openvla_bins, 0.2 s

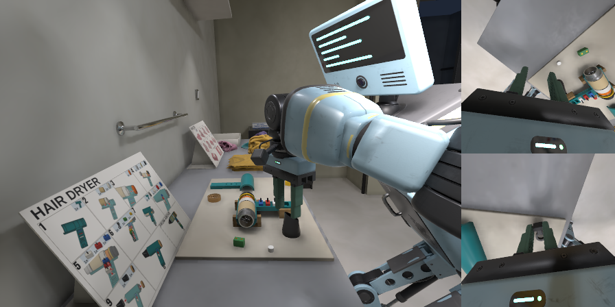R 255 101 1176, 5 97 22, 97 -11 23, 19. L 124 118 506, 6 97 24, -47 -18 87, 41. Base. Camera 424, -5 -97 -23

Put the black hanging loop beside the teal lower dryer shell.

128 121 122 128 124 127 32 128 128 128 128 128 128 95 128 128 128
